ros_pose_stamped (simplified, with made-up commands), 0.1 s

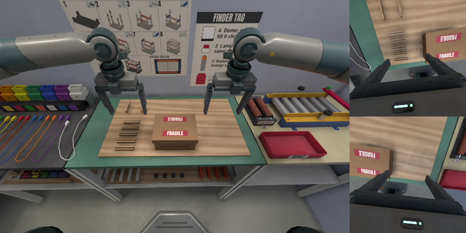R 527 -198 213, 0 0 -100, 0 -100 0, 128. L 526 193 213, 0 0 -100, 1 -100 0, 128. Base. Head 0 48. Camera 135 0 612, 67 0 -74, 0 -100 0
right_pose: {position: {x: 0.5271, y: -0.1980, z: 0.2126}, orientation: {x: -1.000, y: -0.001, z: -0.001, w: 0.002}}
right_gripper: {position: 0.1278}
left_pose: {position: {x: 0.5264, y: 0.1934, z: 0.2125}, orientation: {x: 1.000, y: 0.003, z: 0.002, w: 0.001}}
left_gripper: {position: 0.1278}
base: {forward: 0.0000, left: 0.0000, turn_left: 0.000}
head: {pan: 0.000, tilt: 0.833}

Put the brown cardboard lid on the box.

finished: true
